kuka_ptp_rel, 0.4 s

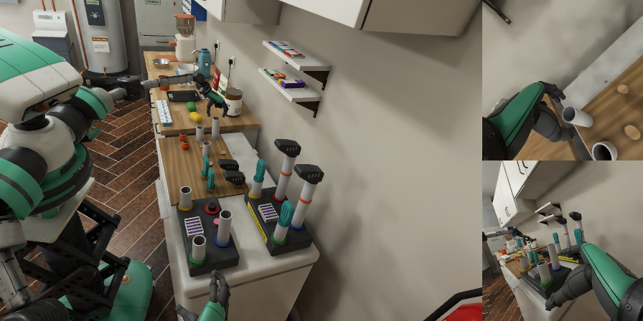R joints 47 42 -19 50 128 -95 -38, 516 -286 178, -35 82 -45, 71 55 45, 96, tips 15 -12 123, 21 106 124, 4 106 125, -13 107 122, -28 104 102. L joints 65 80 -54 51 97 -58 -24, 476 701 162, 0 0 -100, -98 -18 0, 63, tips 15 -8 124, 23 -86 125, 7 -86 125, -10 -41 66, -22 -39 59. Torso joints 296. Base. Camera 551 -627 857, 6 80 -60, 99 2 12

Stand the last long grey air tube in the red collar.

L: PTP_REL {A1 -1.54, A2 -0.52, A3 -0.44, A4 -0.47, A5 0.42, A6 1.51, A7 0.18}
L: GRIP(45.6)
L: SET_thumb({thumb_x -0.1, thumb_y -10.9, thumb_z 0.0})
L: SET_index({index_x 0.0, index_y 11.2, index_z 0.0})
L: SET_middle({middle_x 0.0, middle_y 11.3, middle_z 0.1})
